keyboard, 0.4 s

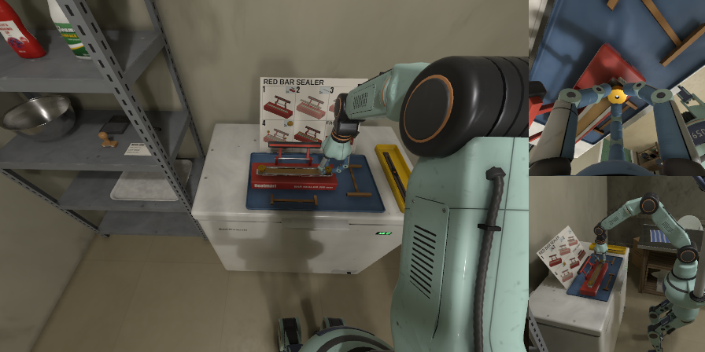R 232 571 483, 0 100 1, 15 1 -99, 22, tips 0 -18 146, 16 9 146, -18 10 146. Base. Head 0 52. Camera 665, 0 79 62, 100 0 0

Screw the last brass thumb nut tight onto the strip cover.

> a1 q20 z8 thumb -1 -6 2 index 9 3 3 middle -9 4 3
